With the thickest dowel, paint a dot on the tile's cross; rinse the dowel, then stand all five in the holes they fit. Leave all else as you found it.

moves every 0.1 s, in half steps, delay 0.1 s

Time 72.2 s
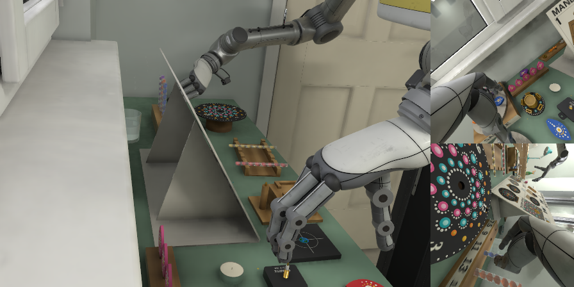C523 R478595550422562489514500401007t516534634i517567635m507547574r489545568e591538609 L537567350500600500599500515104t509510633i525388635m506387635r489387631e645544361

R551502463506500452500e480496500
R562506444506500446500m500500502e472504491
R569506428506500443500m500500502
R571506418506500443500
R572506414507500445500m500499502
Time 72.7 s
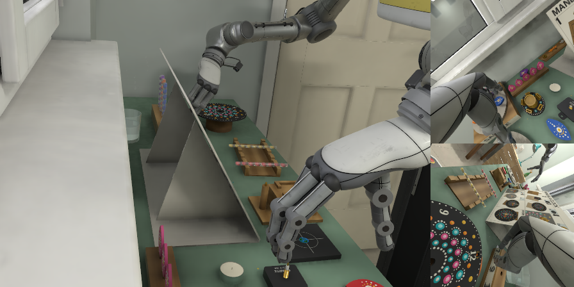C523 R495598537458591494513499401007t516534634i517567635m507548579r489544571e585538609 L537567350500600500599500515104t509510633i525388635m506387635r489387631e645544361

R571508410506498446500
R569508408506498446500
R568508410506500446500e446532443
R567508408504500448500e452534435
R567508405504498448500e452534429
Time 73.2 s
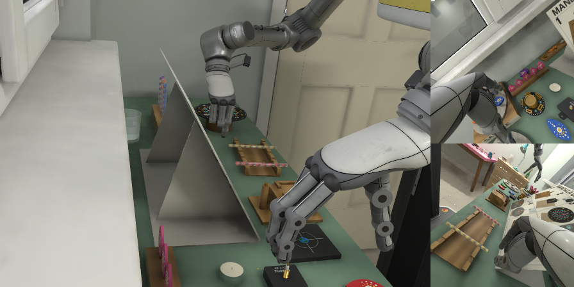C523 R516601513506600500513499401007t516534634i517567635m507547581r489544571e572544598 L537567350500600500599500515104t509510633i525388635m506387635r489387631e645544361

R564508408506498449500
R555506417504500453500
R545504429503500460500
R533502448501500470500
R523500466501500479500
